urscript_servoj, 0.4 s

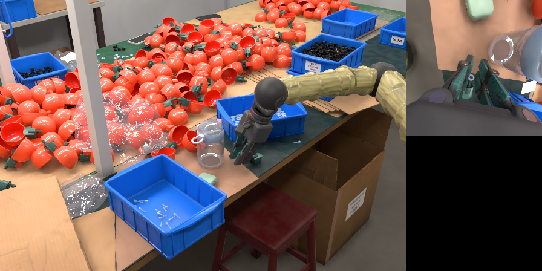R joints 127 101 61 136 -105 -90 7, 495 -509 48, 31 -11 -94, 44 -87 25, 15. Torso joints 440. Camera 600 573 783, 0 -85 -52, -100 1 -2
servoj([2.2170, 1.7649, 1.0694, 2.3812, -1.8351, -1.5638, 0.1288])
rq_move(222)
set_torso([0.440])

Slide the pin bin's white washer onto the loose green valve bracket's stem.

servoj([2.2172, 1.7758, 1.0717, 2.3846, -1.8364, -1.5647, 0.1179])
rq_move(226)
